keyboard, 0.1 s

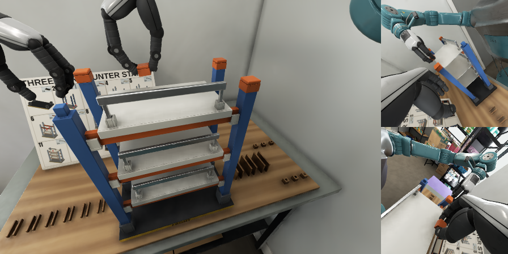R -85 85 290, 8 100 0, -98 8 -17, 16, tips 15 31 124, 21 63 125, 4 63 125. L -267 125 266, 2 100 0, -97 2 -26, 34, tips 15 -22 124, 21 -71 125, 4 -71 125. Base. Head -16 38. Camera 1278, 0 61 79, 100 0 0

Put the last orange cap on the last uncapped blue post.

R> a12 r6 s23 q1 j1 x14
